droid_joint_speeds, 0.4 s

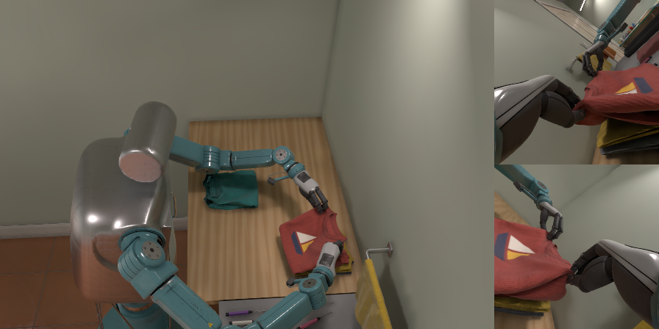R joints 63 44 -60 83 124 -23 -71, 650 -138 917, 48 46 -75, 36 67 65, 0, tips 16 43 122, 21 57 124, 4 58 123. L joints 50 17 -24 76 85 -50 -63, 649 58 908, 41 -51 -76, -27 73 -63, 3, tips 17 -41 122, 21 -60 125, 4 -59 125. Torso joints 244. Base. Camera 232 -998 2220, 11 70 -71, 99 -14 2

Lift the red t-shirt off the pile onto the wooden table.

[0.07, -0.10, -0.11, -0.18, -0.06, 0.08, 0.18, 1.00, 0.000, 0.000, 0.000, 0.000, 0.000, 0.000, 0.000, 0.000, 0.000, 0.16, -0.11, -0.01, -0.43, 0.08, -0.08, -0.15, 1.00, 0.000, 0.000, 0.000, 0.000, 0.000, 0.000, 0.000, 0.000, 0.000, 0.000, 0.000, 0.000, 0.000]
